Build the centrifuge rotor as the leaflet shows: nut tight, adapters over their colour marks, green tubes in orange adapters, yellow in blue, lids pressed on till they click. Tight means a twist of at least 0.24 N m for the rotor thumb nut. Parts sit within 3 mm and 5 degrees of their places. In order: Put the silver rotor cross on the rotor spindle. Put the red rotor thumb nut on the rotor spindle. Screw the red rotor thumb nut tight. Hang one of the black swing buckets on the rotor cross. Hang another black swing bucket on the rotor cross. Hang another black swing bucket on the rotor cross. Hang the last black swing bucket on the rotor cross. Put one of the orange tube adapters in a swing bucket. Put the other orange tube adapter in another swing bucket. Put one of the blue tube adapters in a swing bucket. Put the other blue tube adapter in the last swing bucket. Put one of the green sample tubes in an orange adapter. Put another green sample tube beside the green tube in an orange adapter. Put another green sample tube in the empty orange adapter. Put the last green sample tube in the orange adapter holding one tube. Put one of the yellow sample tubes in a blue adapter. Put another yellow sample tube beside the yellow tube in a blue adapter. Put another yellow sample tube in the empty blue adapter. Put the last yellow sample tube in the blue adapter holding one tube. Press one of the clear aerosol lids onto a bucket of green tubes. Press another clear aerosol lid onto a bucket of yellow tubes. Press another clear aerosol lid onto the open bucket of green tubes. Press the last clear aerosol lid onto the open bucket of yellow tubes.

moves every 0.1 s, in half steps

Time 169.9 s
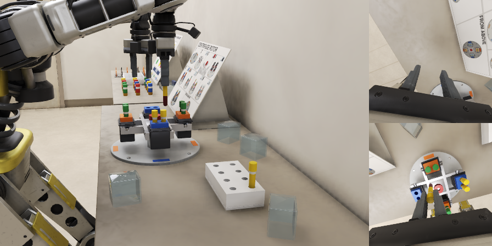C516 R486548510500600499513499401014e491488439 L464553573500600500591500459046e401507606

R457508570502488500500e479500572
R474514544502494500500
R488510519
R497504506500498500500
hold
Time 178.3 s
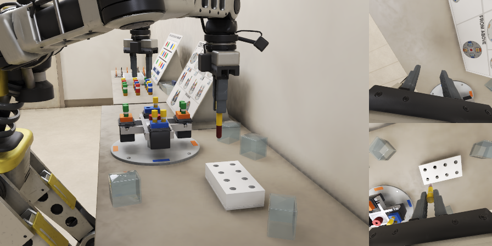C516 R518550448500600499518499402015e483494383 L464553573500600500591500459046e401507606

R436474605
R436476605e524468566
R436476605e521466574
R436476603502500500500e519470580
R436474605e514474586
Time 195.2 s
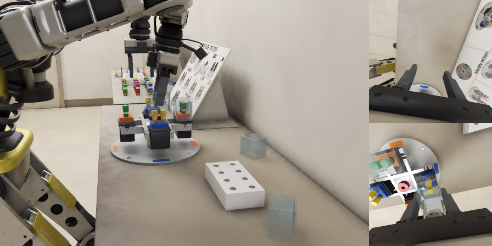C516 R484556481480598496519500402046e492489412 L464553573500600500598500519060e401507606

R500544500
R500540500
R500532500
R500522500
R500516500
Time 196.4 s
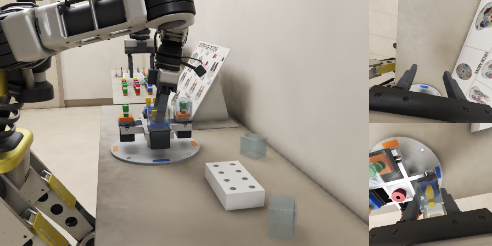C516 R484566481480598496519500402046e494495413 L464553573500600500598500519060e401507606

hold
hold
R500500500500500500515
R500500500500500500514
hold
hold
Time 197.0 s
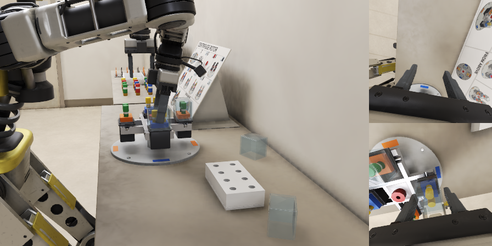C516 R484566481480598496519500402060e494495413 L464553573500600500598500519060e401507606

R500492500
R502468498
R502448498500502500500
R504444500500504500500
R518454502500508498500
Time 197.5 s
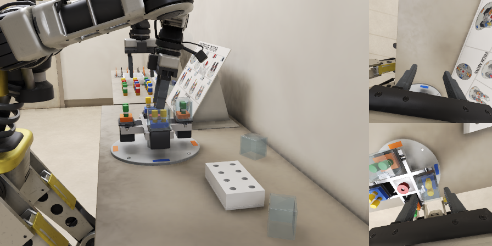C516 R485555481481598497517500401060e493491412 L464553573500600500598500519060e401507606

R546476504500516496500
R576500509500528496505e501500508
R599522511499544494500e505508514
R615534512499558490500e508514523
R622542511497566486500
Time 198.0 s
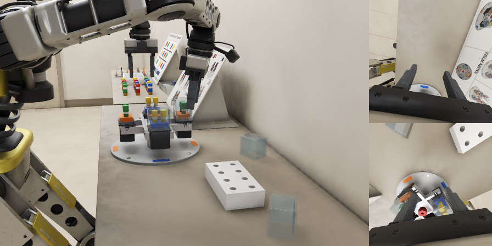C516 R509558484487599502478500402065e493492414 L464553573500600500598500519060e401507606

R622546509495570486500
R622546509495570488500
R618546509495564488500
R610548508493556489500
R596546509495546491500
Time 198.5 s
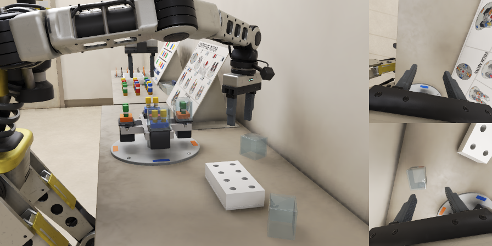C516 R540571486497600501428499431065e496501429 L464553573500600500598500519060e401507606

R568540506497530494500
R542530502498516496500
R520516502
R506506503500502498500
hold
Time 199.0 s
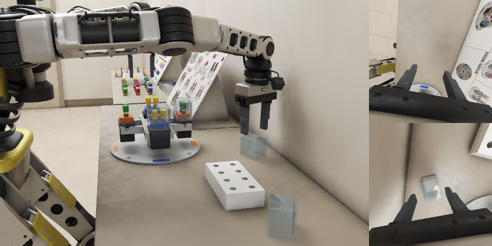C516 R548576486500600500420500439065e495509439 L464553573500600500598500519060e401507606

hold
R500522500
R500544500498502500500
R498552500
R500542500500500500500
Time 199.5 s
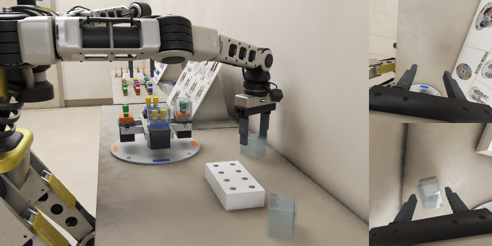C516 R548583486500600499420500440065e495513441 L464553573500600500598500519060e401507606

R500526498
R500514500500500500460
R500504500500500500460
R500502500500500500460
R500500500500500500490
R500496500500500500490
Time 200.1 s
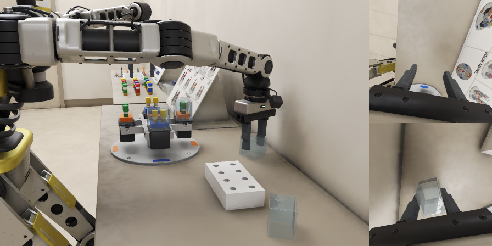C516 R548587486500600500420500440046e494516441 L464553573500600500598500519060e401507606

R500472500500502500490
R498440500
R492408501500506500500
R484390503500510500500
R470382503500512500500e495418471
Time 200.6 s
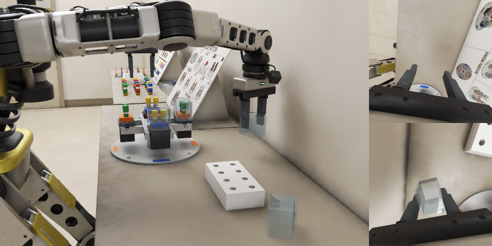C516 R547572486500600500418500443046e495504437 L464553573500600500598500519060e401507606

R453388506500514500500
R431410508500514502500
R411434512500514502500
R394462514500516502500
R382484515500518502500
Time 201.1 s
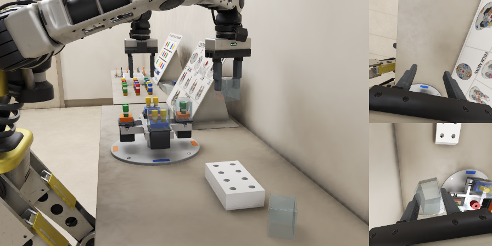C516 R526547489500600500410500455046e492486426 L464553573500600500598500519060e401507606

R376496515500518502500e482456476
R374498517500516500500
R372498516500516502500
R374498517502516502500
R374498517502516502500
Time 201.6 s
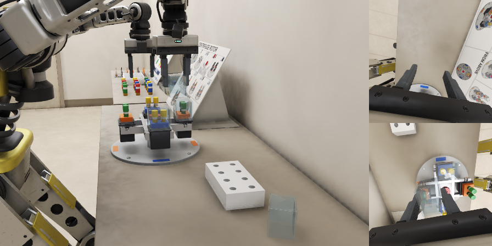C516 R492546493501600500405500470046e487475423 L464553573500600500598500519060e401507606

R374500517500514502500e475462530
R380508517500512502500e474466540
R392516516500510502500e478474542
R425526509500506502500
R457530506500504500500
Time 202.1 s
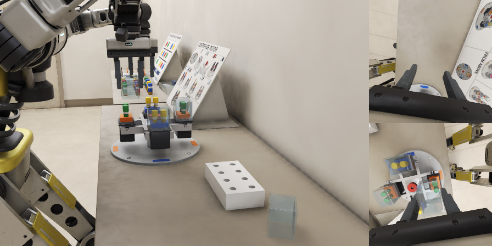C516 R465548496500600499402500480046e481467432 L464553573500600500598500519060e401507606

R482520502
hold
R500500500
hold
hold
hold
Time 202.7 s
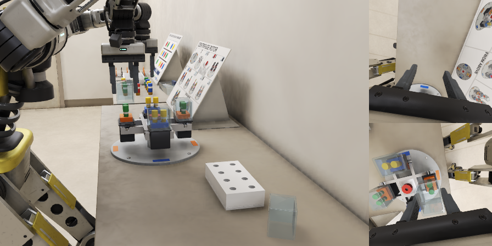C516 R461552497500600500402500481046e481467434 L464553573500600500598500519060e401507606

R500514500
R498530500
R498542500
R500544500
R500540500
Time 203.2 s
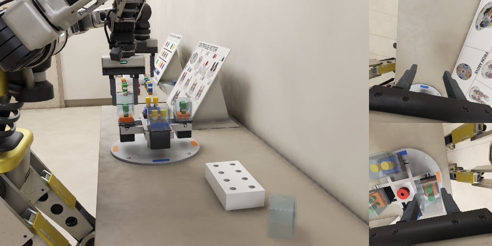C516 R461561497500600499402500481046e482470438 L464553573500600500598500519060e401507606

R500532500
R500524500
R500518500
R500514500
R496512500500500502500
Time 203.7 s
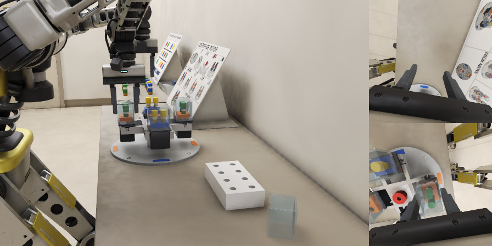C516 R461566497501600500402501481046e483473440 L464553573500600500598500519060e401507606

hold
R498508500500500502500
hold
L500500500
R500500500500500500500
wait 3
R500500500500500500515
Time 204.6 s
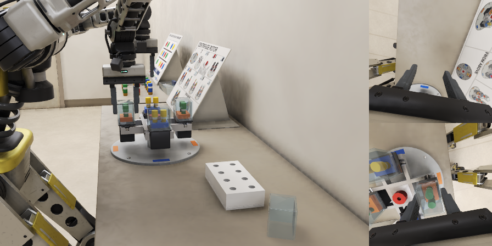C516 R461566497500600500402500481046e483473440 L464553573500600500598500519060e401507606

R500500500500500500514
hold
hold
R500498500
R500478500
R500454500
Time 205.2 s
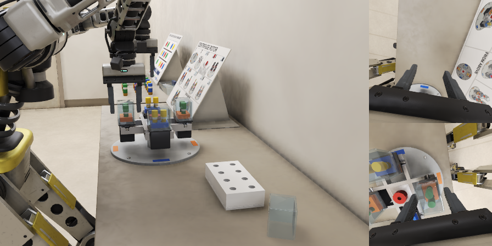C516 R461564497500600500402500481060e483472439 L464553573500600500598500519060e401507606

R503444494
R509446487500502502500
R530460463500504502500
R554480435500506500500
R572498412500508500500
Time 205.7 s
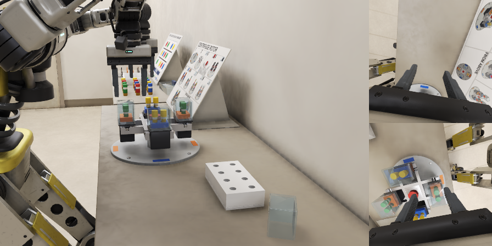C516 R467552489500600501401500484060e483469424 L464553573500600500598500519060e401507606

R581512403498510500505e502518390
R583518399498510500500e494522391
R584520397498512500500e488528394
R584520395498514500500e483534400
R586522397500514500500e476536405
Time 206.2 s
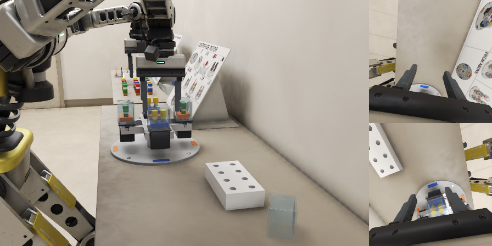C516 R490556462499600500400499495065e481476395 L464553573500600500598500519060e401507606

R586522397500514498500e475542417
R586520397498514498500e477556424
R586520397498514500500e480564434
R586520395498516500500e481560446
R586520395498516498500e481538462
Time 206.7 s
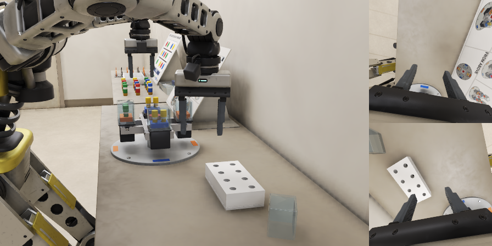C516 R512562434499600501400499508065e475491375 L464553573500600500598500519060e401507606

R586520397498514498500
R588520398498512500500
R586522395498512500500
R583528401498510498500
R579534407498510498500e519530512
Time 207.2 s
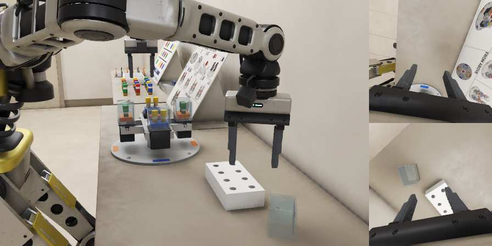C516 R535568406499600500402499520065e474498371 L464553573500600500598500519060e401507606

R560538431e519530514
R538538459500504498500
R520526482
hold
hold
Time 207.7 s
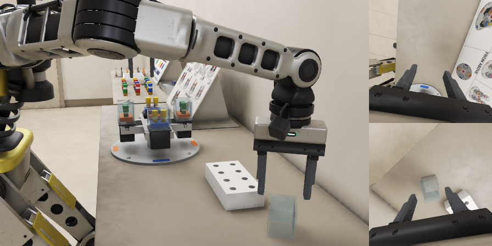C516 R544576395500600501403499523065e478503374 L464553573500600500598500519060e401507606

hold
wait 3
R502500502
hold
hold
hold
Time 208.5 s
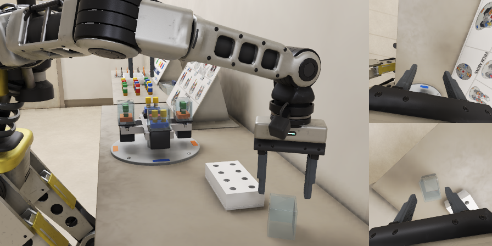C516 R544576396500600500403500523065e478503374 L464553573500600500598500519060e401507606

R498524500500502500500
R498546502
R500550500500502500500
R502540500
R500526500
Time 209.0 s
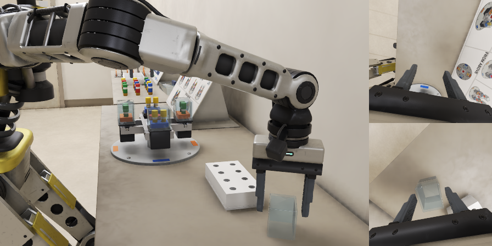C516 R544585396500600500403500525065e479507375 L464553573500600500598500519060e401507606

R500514500500500500460
R500504500500500500460
R500500500500500500460
R500500500500500500490
R500494500500500500490
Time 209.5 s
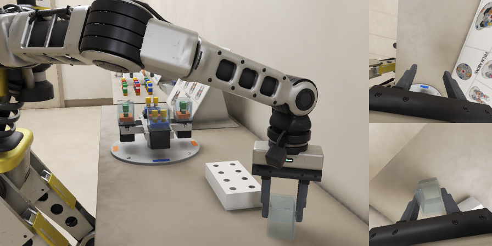C516 R544587396500600500403500525046e479508375 L464553573500600500598500519060e401507606

R500468502500502500490
R497438508500506500500
R488412523500512500500
R476400544500516500500
R461410571500520500500e484454495
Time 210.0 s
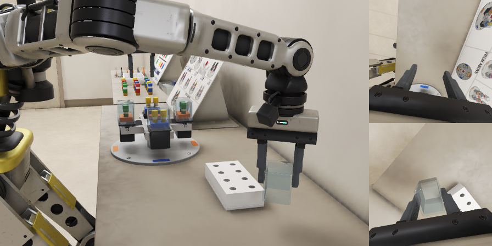C516 R542569401500600500405500532046e476501373 L464553573500600500598500519060e401507606

R449430592500522502500
R442452605500524502500
R440468613500528502500
R439476617500530500500
R439476617500530500500e522466542
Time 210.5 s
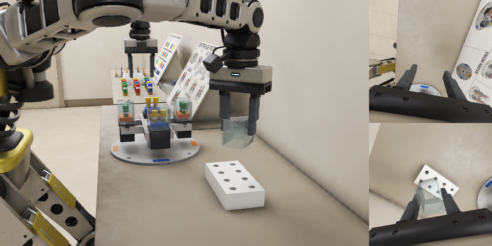C516 R526556429500600499416500554046e477492377 L464553573500600500598500519060e401507606

R439474617502530500500e524462550
R437476617502532500500e525462558
R437476615502534502500e526464569
R439476615502534502500e523464576
R439474615500532500500e520464586
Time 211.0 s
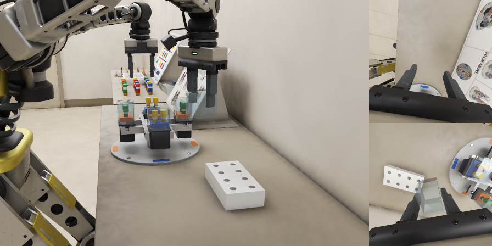C516 R509550460500600500436500577046e484482394 L464553573500600500598500519060e401507606

R437474615500532500500e516464594
R437474617502532500500e509464597
R439476615502530500500e501468602
R439476615500528500500
R439476615500526500500
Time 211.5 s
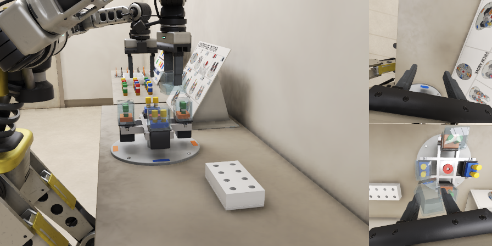C516 R492543492500600499460500592046e485473422 L464553573500600500598500519060e401507606

R437484615502524500500
R440496609502522500500
R451518592502518500500
R464540569502514500500
R480550538502510500500
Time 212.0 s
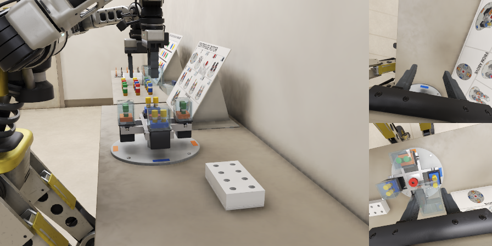C516 R479544517500600500477500597046e480473448 L464553573500600500598500519060e401507606

R492548517500506500500
R497530506500504500500
hold
hold
R502500498
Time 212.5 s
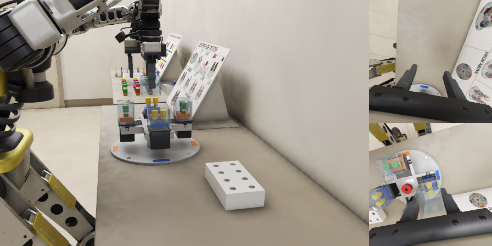C516 R477552521500600500481500598046e480476452 L464553573500600500598500519060e401507606

hold
hold
hold
R500500498
hold
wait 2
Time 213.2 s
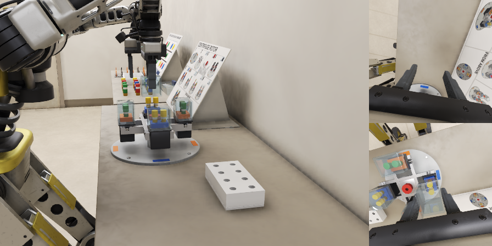C516 R477552520500600500481500598046e481476451 L464553573500600500598500519060e401507606

R500514502
R500530502
R500542502
R500544500
R500540500
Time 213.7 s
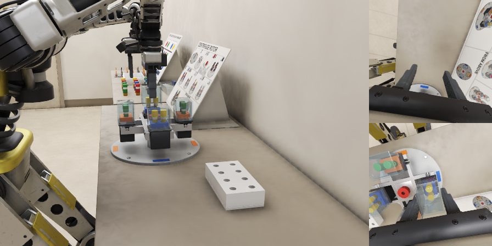C516 R477559521500600500481500598046e482479453 L464553573500600500598500519060e401507606

R498532500
R500524500
R500518500
R500514500
R500510498
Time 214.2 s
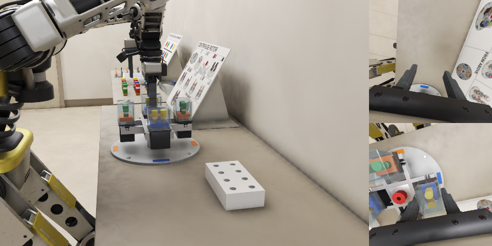C516 R477566521500600500481500598046e482482455 L464553573500600500598500519060e401507606

hold
hold
R500500500
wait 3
R500500500500500500514
hold
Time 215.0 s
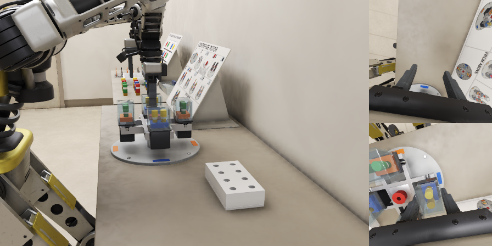C516 R477566521500600500481500598054e482482455 L464553573500600500598500519060e401507606

hold
hold
R500492500
R500470500
R500452498
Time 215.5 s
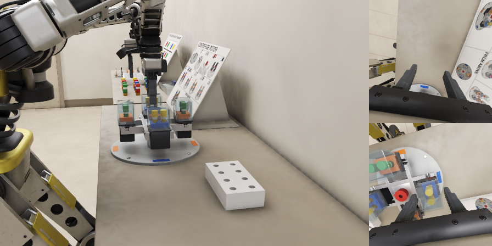C516 R477562521500600500481500598060e482481454 L464553573500600500598500519060e401507606

R501450494
R502458478
R507470448
R515482419
R520490393
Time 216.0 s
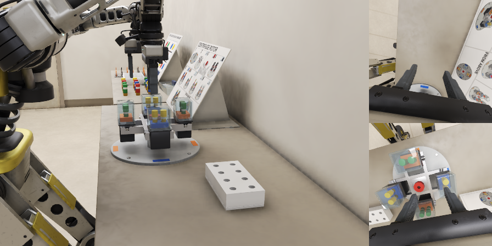C516 R479553507500600500481500598060e483474442 L464553573500600500598500519060e401507606

R521494379
R521494375
R522496373
R522496373e481498376
R522498373e471504375
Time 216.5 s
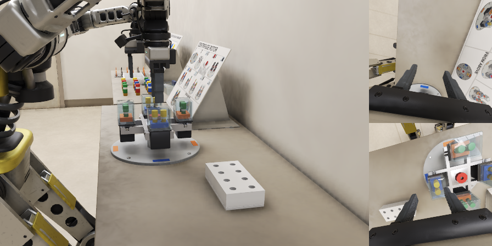C516 R484552476500600501481499598060e483471409 L464553573500600500598500519060e401507606

R522496373
R522496373
R522498373
R521500375e440562382
R521502379e437572394
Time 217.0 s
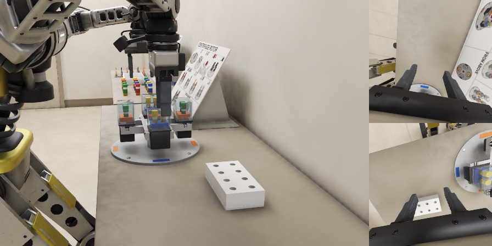C516 R490551439500600501481499598060e470482374 L464553573500600500598500519060e401507606

R520506393e443576417
R515512423e459560446
R508514453
R504508478
hold
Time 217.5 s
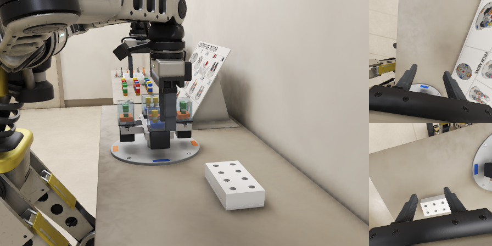C516 R493553425500600500481500598060e459495361 L464553573500600500598500519060e401507606

hold
hold
hold
hold
hold
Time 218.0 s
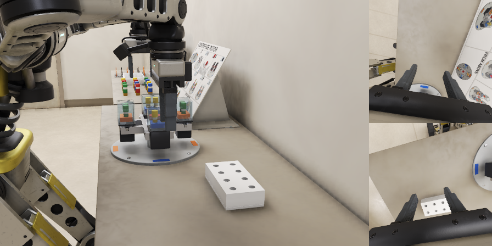C516 R493553425500600500481500598060e460495361 L464553573500600500598500519060e401507606

hold
hold
hold
hold
hold
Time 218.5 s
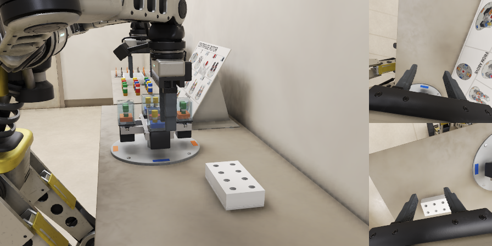C516 R493553425500600500481500598060e460495361 L464553573500600500598500519060e401507606

done
